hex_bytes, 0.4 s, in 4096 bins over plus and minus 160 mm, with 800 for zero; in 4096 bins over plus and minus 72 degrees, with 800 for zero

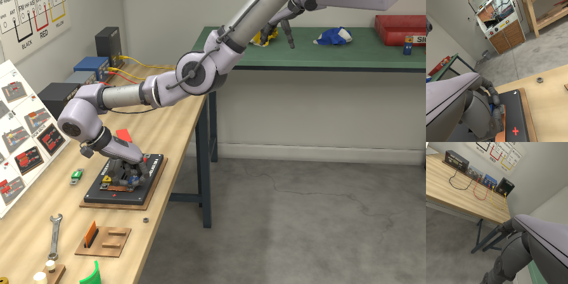R 223 521 1795, 0 100 0, -86 0 50, 96, tips 15 -12 123, 26 105 124, 5 106 125, -16 106 122, -40 102 103. L -227 669 1070, -1 100 0, -96 -1 -28, 1, tips 15 -35 108, 22 -57 109, 5 -45 64, -12 -43 56, -28 -40 51. Base. Camera 704, -1 46 89, 100 3 0

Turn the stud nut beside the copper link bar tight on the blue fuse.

8008008008008008000008008008008008008008008008008008008008008008007FB7F67FB7FF800872FFF800800800800800800800800800800800800800800800800800800
